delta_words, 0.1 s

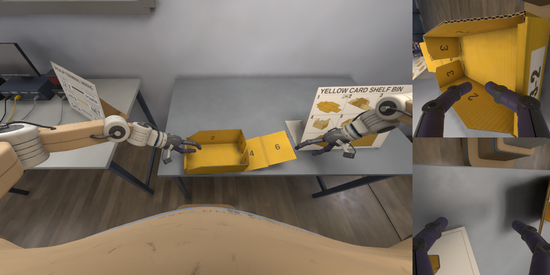R 451 564 297, -43 90 3, -90 -43 4, 98, tips 0 -59 147, 0 55 147. L -48 551 294, 77 63 8, -64 77 3, 18, tips 0 13 144, 0 -21 147. Base. Head 0 57. Camera 1436, 0 84 54, 100 0 0

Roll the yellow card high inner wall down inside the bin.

R left 21 down 25 tipaway 3 ccw 4 tipright 1 open 2t500501499i500503500 L right 3 down 10 tipright 1 open 13t500514504i500500500 B500500500
